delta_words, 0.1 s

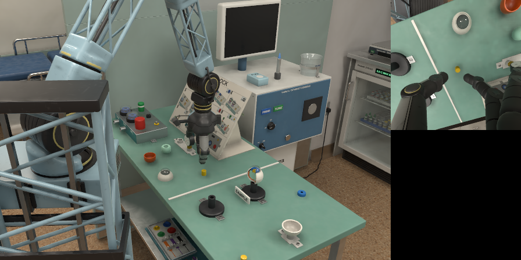R 23 690 1194, -2 100 5, -15 -5 99, 35, tips 0 -30 176, 30 123 159, 0 28 178, -30 122 159. Base. Camera 790, 0 45 89, 100 0 0

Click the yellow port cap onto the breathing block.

R right 7 down 28 away 8 tipaway 0 open 1t500499500i500503497m500500500r500503497
